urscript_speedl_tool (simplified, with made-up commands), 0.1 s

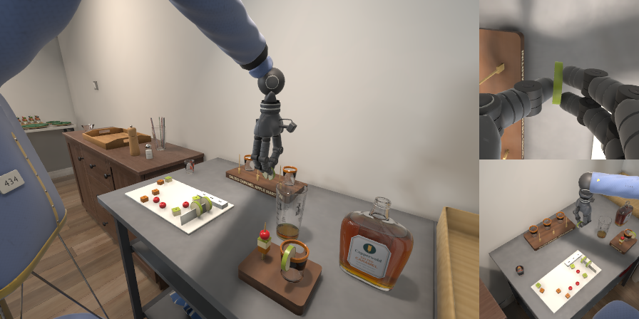R 96 251 673, 3 100 4, -68 5 -73, 4, tips 0 -15 177, 15 11 178, -15 11 178. Base. Camera 401, 0 32 95, 100 -1 0

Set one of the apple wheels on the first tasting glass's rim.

speedl(in_tool([0.052, -0.215, 0.014, -0.07, -0.01, 0.01]), a=5)
rq_move(255)
set_thumb([0.000, 0.000, 0.000])
set_index([0.000, 0.000, 0.000])
set_middle([0.000, 0.000, 0.000])
set_base([0.000, 0.000, 0.00])
